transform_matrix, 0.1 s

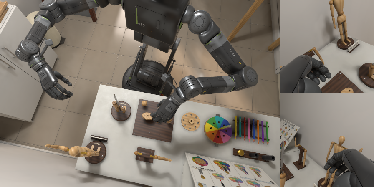R 535 -183 313, -6 57 -82, 68 62 38, 50, tips 15 14 125, 21 79 126, 4 80 125, -12 80 122, -27 82 109. L 431 208 224, -3 -33 -94, -100 9 0, 38, tips 15 -20 124, 21 -73 126, 4 -73 126, -13 -74 122, -28 -76 110. Base. Camera 645 222 1033, -30 -14 -94, -43 90 0
right matrix: -0.729 0.682 -0.058 0.535 0.539 0.624 0.565 -0.183 0.422 0.381 -0.823 0.313; gripper: 0.050; thumb: 0.015 0.014 0.125; index: 0.021 0.079 0.126; middle: 0.004 0.080 0.125; ring: -0.012 0.080 0.122; little: -0.027 0.082 0.109
left matrix: -0.082 -0.996 -0.029 0.431 -0.940 0.087 -0.330 0.208 0.332 0.000 -0.943 0.224; gripper: 0.038; thumb: 0.015 -0.020 0.124; index: 0.021 -0.073 0.126; middle: 0.004 -0.073 0.126; ring: -0.013 -0.074 0.122; little: -0.028 -0.076 0.110
base: 0.000 0.000 0.000

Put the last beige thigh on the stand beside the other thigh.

right matrix: -0.729 0.682 -0.058 0.536 0.539 0.624 0.565 -0.183 0.422 0.380 -0.823 0.313; middle: 0.004 0.080 0.126
left matrix: -0.080 -0.996 -0.030 0.422 -0.941 0.085 -0.329 0.246 0.330 0.002 -0.944 0.176; middle: 0.004 -0.074 0.126; ring: -0.013 -0.073 0.122
